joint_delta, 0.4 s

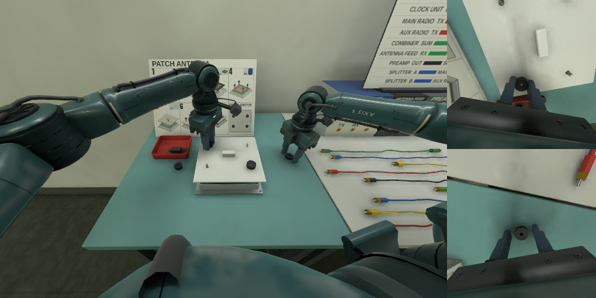R joints 97 73 -101 109 -89 86 -63, 413 -362 815, -1 0 -100, -99 -14 1, 44. L joints 94 -4 -86 64 91 -95 -64, 489 -83 875, 0 0 -100, -75 67 0, 25. Torso joints 259. Base. Head -16 42. Camera 110 -23 1193, 71 -21 -67, -28 -96 0

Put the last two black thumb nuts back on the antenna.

R500500500500500500500476 L494500509499492494274494 B500500500 E501500
